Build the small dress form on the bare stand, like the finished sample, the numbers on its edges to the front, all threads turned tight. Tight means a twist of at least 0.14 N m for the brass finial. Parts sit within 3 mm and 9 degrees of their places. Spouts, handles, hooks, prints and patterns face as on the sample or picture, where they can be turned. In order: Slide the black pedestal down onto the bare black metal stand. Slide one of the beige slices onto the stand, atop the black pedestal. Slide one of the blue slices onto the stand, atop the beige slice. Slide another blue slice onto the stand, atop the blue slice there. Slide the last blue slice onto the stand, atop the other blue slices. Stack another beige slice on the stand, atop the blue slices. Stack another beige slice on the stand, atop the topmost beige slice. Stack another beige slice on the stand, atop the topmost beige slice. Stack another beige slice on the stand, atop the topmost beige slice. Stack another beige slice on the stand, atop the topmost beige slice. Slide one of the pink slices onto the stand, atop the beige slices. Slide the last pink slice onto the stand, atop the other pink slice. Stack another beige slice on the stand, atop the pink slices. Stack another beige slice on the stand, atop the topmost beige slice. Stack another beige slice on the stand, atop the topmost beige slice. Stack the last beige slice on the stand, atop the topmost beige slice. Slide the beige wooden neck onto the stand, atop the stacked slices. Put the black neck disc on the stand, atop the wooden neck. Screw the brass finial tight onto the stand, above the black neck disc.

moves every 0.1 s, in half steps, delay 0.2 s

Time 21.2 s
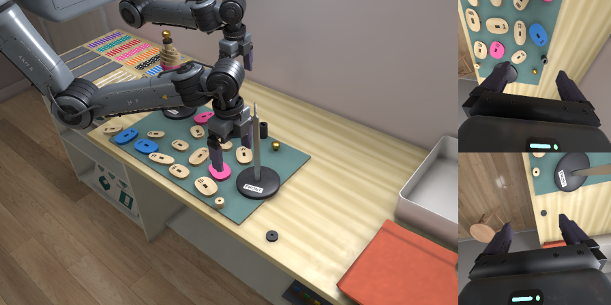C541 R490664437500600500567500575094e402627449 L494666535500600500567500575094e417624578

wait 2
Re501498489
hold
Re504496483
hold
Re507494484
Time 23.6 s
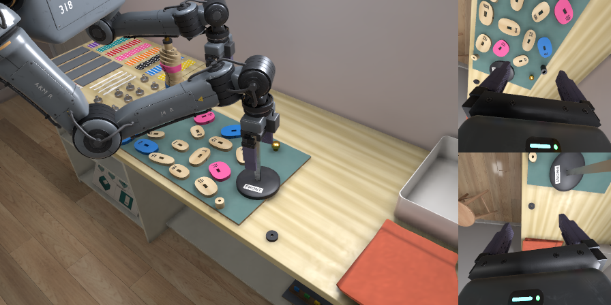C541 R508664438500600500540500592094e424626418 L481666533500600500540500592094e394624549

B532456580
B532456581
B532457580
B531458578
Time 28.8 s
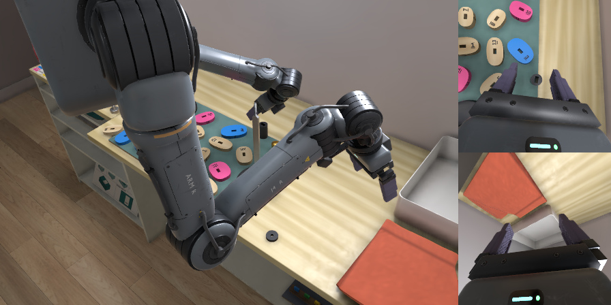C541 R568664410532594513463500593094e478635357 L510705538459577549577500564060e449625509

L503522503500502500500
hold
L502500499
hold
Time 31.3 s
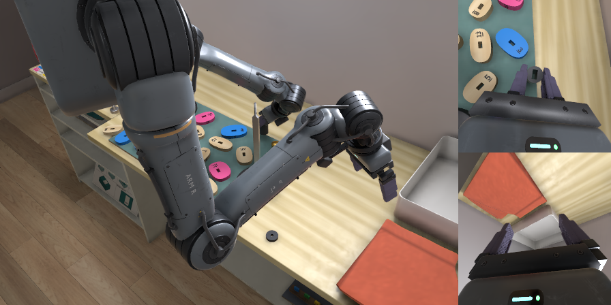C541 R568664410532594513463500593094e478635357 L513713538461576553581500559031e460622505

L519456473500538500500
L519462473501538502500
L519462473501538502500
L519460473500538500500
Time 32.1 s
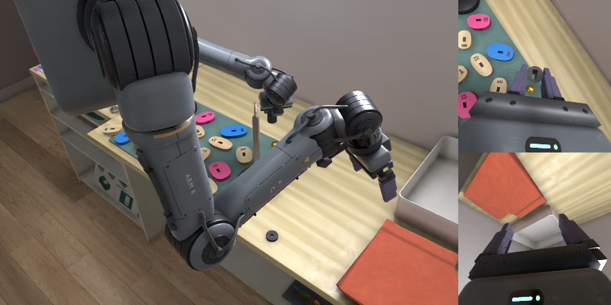C541 R568664409532594513463500593094e478635357 L521693526495576565600500507031e445621519

L509460474500538500500
L508460472500538500500
L506462474500538500500
L505462472500538500500
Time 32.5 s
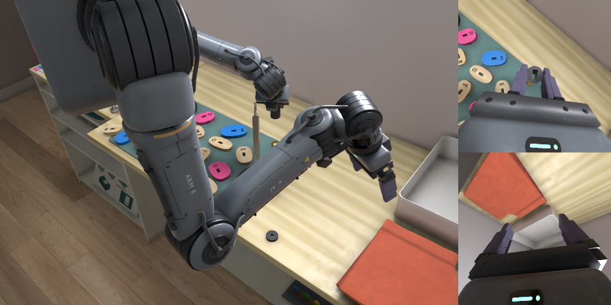C541 R568664409532594513463500593094e478635357 L523684520515575564597500478031e441617526

L504460473500538500500
L501460473500538500500
L501460473500538500500
L498462473500538500500
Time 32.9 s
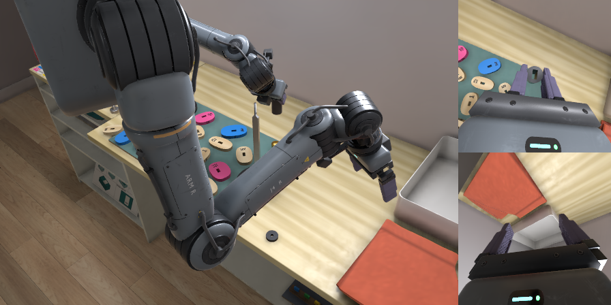C541 R568664409532594513463500593094e478635357 L524675514533575557587500450031e439611534

L495460473500538500500
L495460473500538500500
L492462472498538501500e495448538
L491462474498538501500e493442538
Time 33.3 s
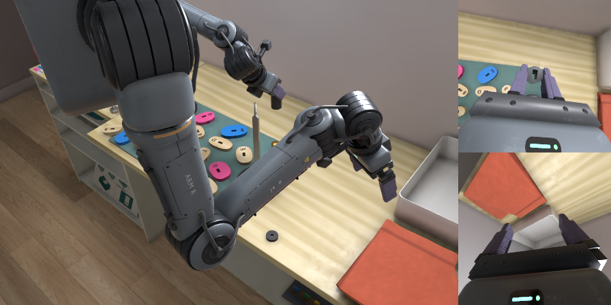C541 R568664409532594513463500593094e478635357 L523666508548575545569500427031e438602542

L485462473500538500500e495434538
L487460475500538500500e494430536
L485460473500538500500e483438530
L482460473500538500500
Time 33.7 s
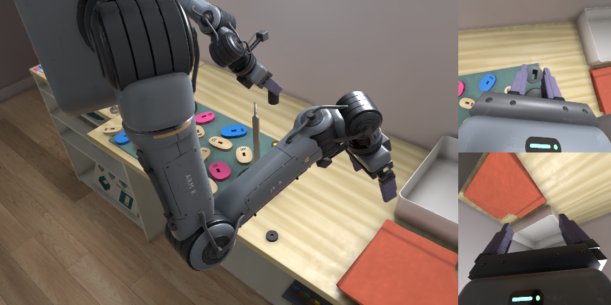C541 R568664409532594513463500593094e478635357 L521658502559575529545500410031e437588551

L480460473500538500500
L478460474500538500500
L477462475500538500500
L475462474499538498500
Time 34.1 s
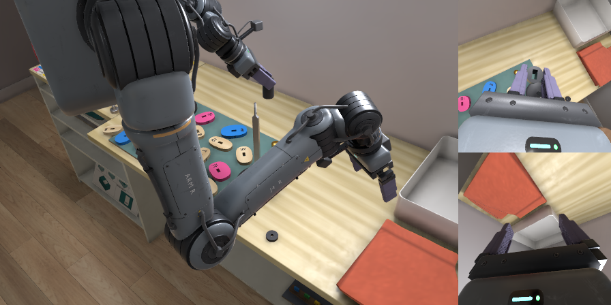C541 R568664409532594513463500593094e478635357 L517649496565575512517501401031e432577556

L475464471497538500500
L479472468500536500500
L480480467500534500500
L482488460500532500500
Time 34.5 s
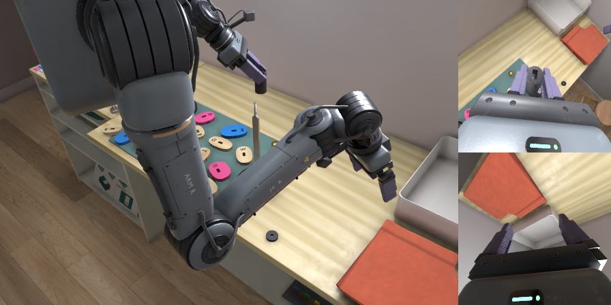C541 R568664410532594513463500593094e478635357 L512641490565575492488500401031e423569559

L485496460500530500500
L491502461500526500500
L493506467500520500500
L495504481500512500500
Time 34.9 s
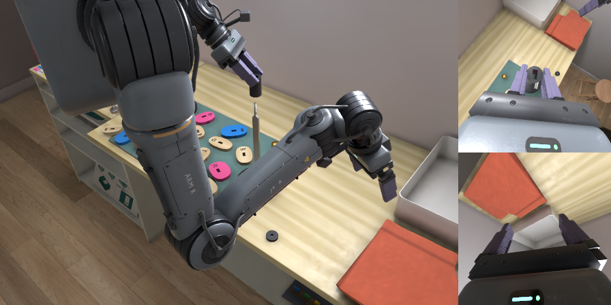C541 R568664409532594513463500593094e478635357 L508639481562575477465500406031e421567559

L498502494
L500500500
hold
L500502500
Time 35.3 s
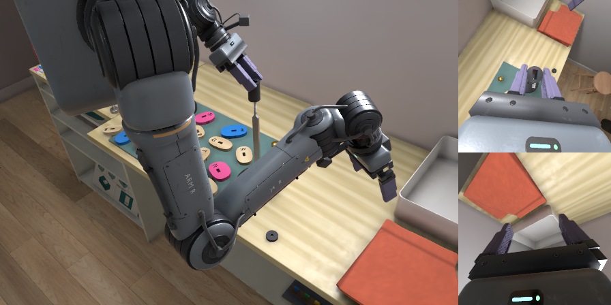C541 R568664409532594513463500593094e478635357 L507639478560575473458500409031e422568559

L500512500
L500522500
L501526502
L500528503
L498540501
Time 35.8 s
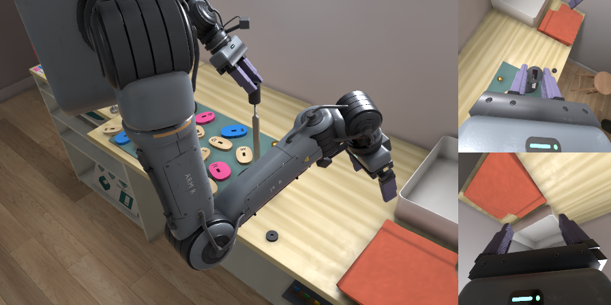C541 R568664409532594513463500593094e478635357 L507642478560575473458500409031e422569559

L500552500
L500550497e512520495
L500542500
L501548502
